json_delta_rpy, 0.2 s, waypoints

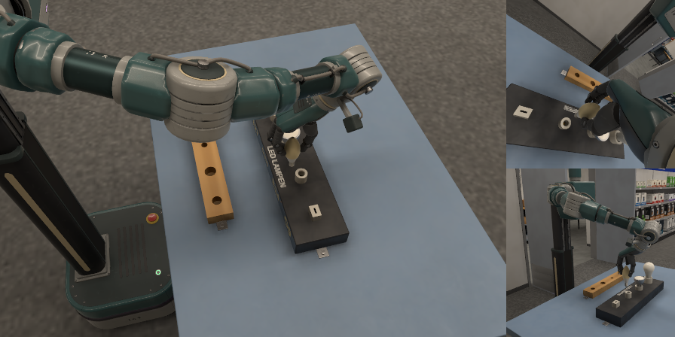R 545 -221 150, -1 1 -100, -98 18 1, 26, tips 15 26 124, 24 67 125, 6 67 125, -10 42 57, -22 41 51. Base. Camera 347 -770 874, 12 58 -81, 97 -23 -2

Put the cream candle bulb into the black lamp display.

{"arm": {"position": {"x": 17.5, "y": -13.7, "z": -4.1}, "rotation": {"roll": -0.5, "pitch": -0.4, "yaw": 0.2}, "grip": 0.12, "thumb": {"thumb_x": 1.1, "thumb_y": 17.7, "thumb_z": -4.9}, "index": {"index_x": -1.1, "index_y": -7.4, "index_z": -2.0}, "middle": {"middle_x": -0.1, "middle_y": -8.3, "middle_z": -3.0}, "ring": {"ring_x": -0.1, "ring_y": 0.2, "ring_z": -0.1}, "little": {"little_x": 0.4, "little_y": -0.1, "little_z": 0.1}}, "base": {"forward": 0.1, "left": 0.1, "turn_left": 0.0}}
